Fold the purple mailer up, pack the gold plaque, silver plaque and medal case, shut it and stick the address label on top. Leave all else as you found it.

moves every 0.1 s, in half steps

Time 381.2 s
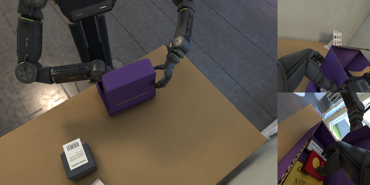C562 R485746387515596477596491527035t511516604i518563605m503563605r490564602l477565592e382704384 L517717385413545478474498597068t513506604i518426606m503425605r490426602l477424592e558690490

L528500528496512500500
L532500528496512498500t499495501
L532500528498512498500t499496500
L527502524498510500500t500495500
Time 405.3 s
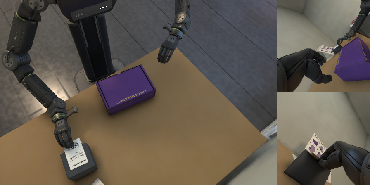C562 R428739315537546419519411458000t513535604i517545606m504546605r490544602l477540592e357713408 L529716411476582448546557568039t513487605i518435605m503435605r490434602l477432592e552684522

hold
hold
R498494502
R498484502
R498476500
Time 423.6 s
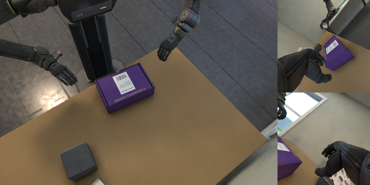C562 R427716380561562450548421461044t512511604i518568606m504568606r490568602l477569592e326666408 L532715416492597477579521557035t512485605i518437606m503437605r490436602l477434592e562664510

done
